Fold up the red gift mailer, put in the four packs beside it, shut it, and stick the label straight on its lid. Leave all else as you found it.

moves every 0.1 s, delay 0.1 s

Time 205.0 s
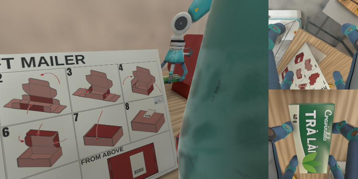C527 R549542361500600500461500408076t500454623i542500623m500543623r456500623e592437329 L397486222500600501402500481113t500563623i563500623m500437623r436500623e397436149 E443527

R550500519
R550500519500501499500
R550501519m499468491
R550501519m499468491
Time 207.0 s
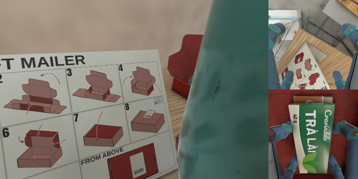C527 R597566379500600500459500409076t500454623i542500623m500544623r456500623e589452339 L397486222500600501402500481113t500563623i563500623m500437623r436500623e397436149 E443527

Ri467499490m498468492r534499490
Ri467499490m498468492r534499490
Rt500517497i475499494m498475495r527499494
Rt500506500i491500499m499491499r509500499
Rt500499500i501500500m500501500r499500500
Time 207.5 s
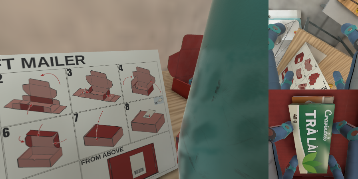C527 R597566379500600500459500409077t500454623i543500623m500544623r455500623e589452339 L397486222500600501402500481113t500563623i563500623m500437623r436500623e397436149 E443527

Rt500498500i502500500m500502500r498500500
R500494499t500497500i503500500m500503500r498500500
R501475499t500497500i503500500m500503500r497500500
R501455499t500489500i514500500m500512500r488500500
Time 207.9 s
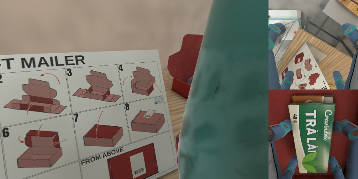C527 R597562379500600500459500409085t500450623i546500623m500548623r452500623e591449336 L397486222500600501402500481113t500563623i563500623m500437623r436500623e397436149 E443527

R499446498t500482499i523500499m500521499r480500499
R494449496500499500500t500487500i517500500m500516500r485500500
R481464491500493500500t500495500i508500500m500508500r493500500
R469481486500487500500
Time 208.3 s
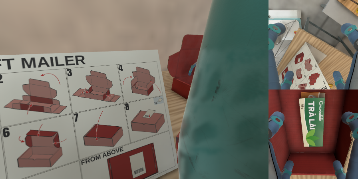C527 R593542377500600501463501407118t500435623i565500623m500565623r435500623e596438325 L397486222500600501402500481113t500563623i563500623m500437623r436500623e397436149 E443527

R459494482499483500500i499500500m500499500
R454500480499482500500i499500500m500499500e499497498
R453503479500481500500
R453503479500481501500
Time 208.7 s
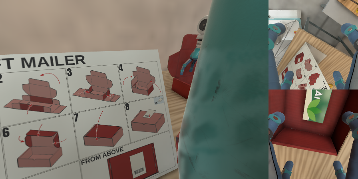C527 R574541369501600500489500401115t500436623i564500623m500564623r435500623e595435323 L397486222500600501402500481113t500563623i563500623m500437623r436500623e397436149 E443527

R453503478500482500500
R452503479500482500500
R453504479500481500500
R453503479500481500500
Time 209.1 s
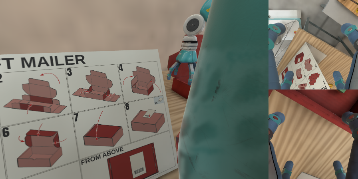C527 R553543361500600500517500401115t500436623i564500623m500564623r435500623e592437328 L397486222500600501402500481113t500563623i563500623m500437623r436500623e397436149 E443527

R453503478500482500500
R452503479499482501500
R452503482499481501500
R452503487500481500500
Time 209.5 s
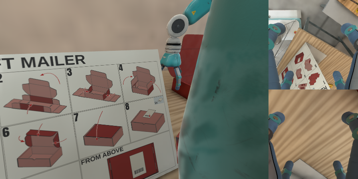C527 R532545352500600500544500410115t500436623i564500623m500564623r435500623e587445338 L397486222500600501402500481113t500563623i563500623m500437623r436500623e397436149 E443527

R452503496500482500500
R451503505500482500500
R451503510500481500500
R451503513500481500500e465527521
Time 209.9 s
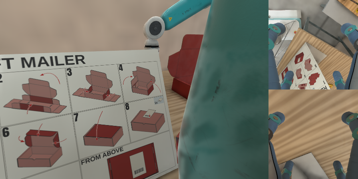C527 R511547354500600500567500426115t500436623i564500623m500564623r435500623e575459350 L397486222500600501402500481113t500563623i563500623m500437623r436500623e397436149 E443527

R451503514500482500500
R451502514501482500500
R451503513501481501500
R451503513500481501500
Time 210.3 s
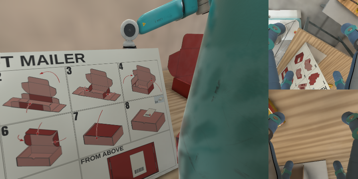C527 R490548360500600500585500447115t500436623i564500623m500564623r435500623e558469356 L397486222500600501402500481113t500563623i563500623m500437623r436500623e397435149 E443527

R451503514500482500500
R451503514501482500500
R451503514501481500500
R455502512501483501500
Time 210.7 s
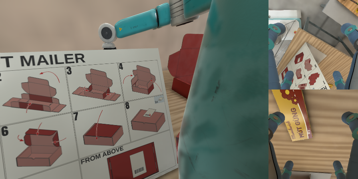C527 R468550366501600500596499473115t500436623i564500623m500564623r435500623e538478358 L397486222500600501402500481113t500563623i563500623m500437623r436500623e397435149 E443527

R472501507500489501500
hold
hold
R502498500
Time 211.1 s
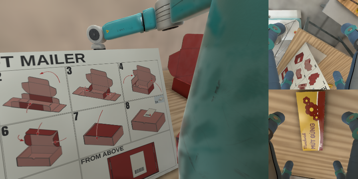C527 R461551369500600499598500482115t500436623i564500623m500564623r435500623e530480357 L397486222500600501402500481113t500563623i563500623m500437623r436500623e397435149 E443527

R500501500
R499516499501499500500
R498532498501497500500
R499533499
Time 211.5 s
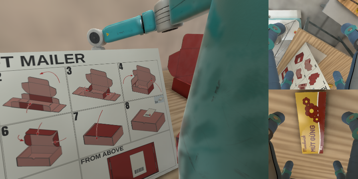C527 R460558368500600500599500484115t500436623i564500623m500564623r435500623e529483356 L397486222500600501402500481113t500563623i563500623m500437623r436500623e397435149 E443527

R499526499500499500500
R500521500
R500518500
R501511500
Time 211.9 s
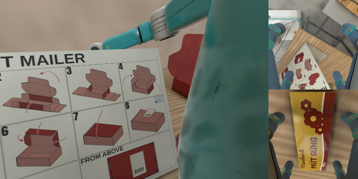C527 R460568368500600500599500485115t500436623i564500623m500564623r435500623e527489355 L397486222500600501402500481113t500563623i563500623m500437623r436500623e397435149 E443527

hold
hold
R501498499
Rt500504500i496500500m500496500r504500500
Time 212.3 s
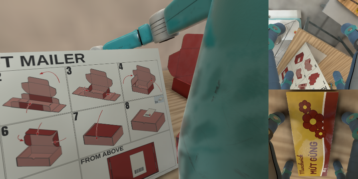C527 R460570368500600500599500485115t500436623i564500623m500564623r435500623e527490354 L397486222500600501402500481113t500563623i563500623m500437623r436500623e397435149 E443527

Rt500505500i495500500m500495500r505500500
Rm500495500r505500500
Rt500503500i495500500m500495500r505500500
Ri495500500m500495500r505500500
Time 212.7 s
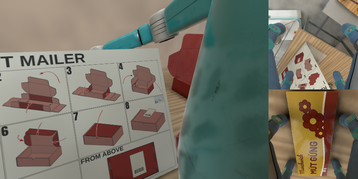C527 R460569368500600500599500485105t500441623i559500623m500559623r441500623e527490354 L397486222500600501402500481113t500563623i563500623m500437623r436500623e397435149 E443527

Rt500502500i495500500m500495500r505500500
Rt500503500i495500500m500495500r505500500
Rt500503500i495500500m500495500r506500500
Rt500503500i495500500m500495500r506500500
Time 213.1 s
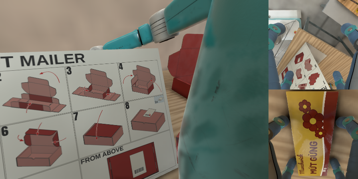C527 R460569368500600500599500485096t500444623i553500623m500553623r447500623e527490354 L397486222500600501402500481113t500563623i563500623m500437623r436500623e397435149 E443527

Rt500504500i495500500m500495500r506500500
Rt500504500i495500500m500495500r506500500
Rt500504500i495500500m500495500r505500500
Rt500504500i495500500m500499500r501500500
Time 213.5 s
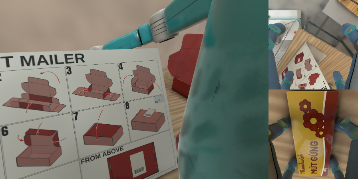C527 R460569368500600500599500485088t500448623i549500623m500549623r451500623e527490354 L397486222500600501402500481113t500563623i563500623m500437623r436500623e397435149 E443527

Rt500504500i501500500
Rt500504500i501500500
Rt500507500i487500499m500486499r514500499
Rt500517498i472500494m500472495r528500495
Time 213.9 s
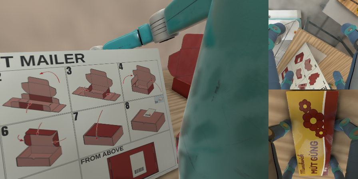C527 R460569368500600500599500485084t500451623i548500623m500549623r452500623e527490354 L397486222500600501402500481113t500563623i563500623m500437623r436500623e397435149 E443527

Rt500524496i462500489m500462490r537500490
R500498500i465500490
R500493500
R501487499
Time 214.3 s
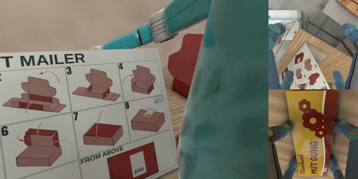C527 R460569368500600500599500485080t500453623i545500623m500546623r454500623e527489354 L397486222500600501402500481113t500563623i563500623m500437623r436500623e397435149 E443527

R501477499
R500470499
R500477500
hold
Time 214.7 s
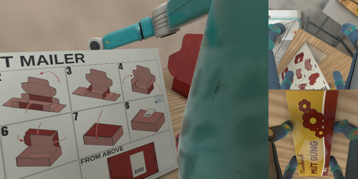C527 R460559368500600500599500485080t500453623i545500623m500546623r454500623e528484356 L397486222500600501402500481113t500563623i563500623m500437623r436500623e397435149 E443527

hold
hold
R518492494500508500500
R535484488500516500500
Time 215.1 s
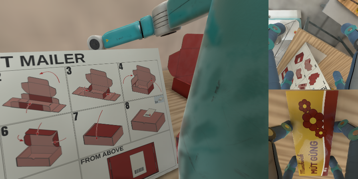C527 R463558367500600500598500481080t500453623i545500623m500546623r454500623e532483356 L397486222500600501402500481113t500563623i563500623m500437623r436500623e398435149 E443527

R542481486500519500500
R542482486499519500500e539477503
R541483487499520500500e541478500
R541483487500520500500e539478498
